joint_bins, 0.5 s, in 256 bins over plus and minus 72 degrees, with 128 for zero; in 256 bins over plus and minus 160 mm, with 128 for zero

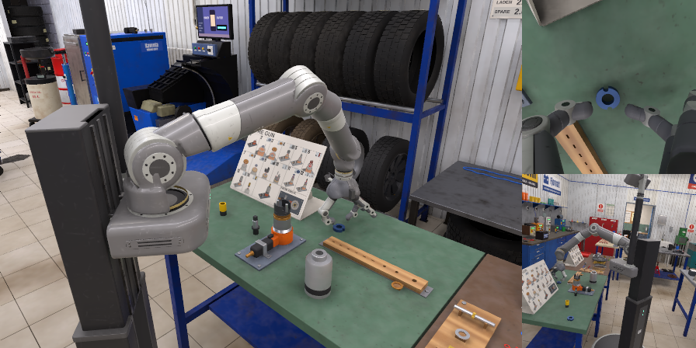R joints -18 69 26 73 -49 54 23, 610 366 37, 0 0 -100, 96 29 0, 47, tips 0 -36 158, 30 123 159, 0 34 160, -30 125 157. Torso joints 919. Base. Camera 229 -784 752, 8 91 -40, 100 -9 -2

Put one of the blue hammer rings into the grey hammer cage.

127 132 127 126 128 126 129 79 128 128 128 128 128 128 128 128 128 128 128 128 128 128 128 128
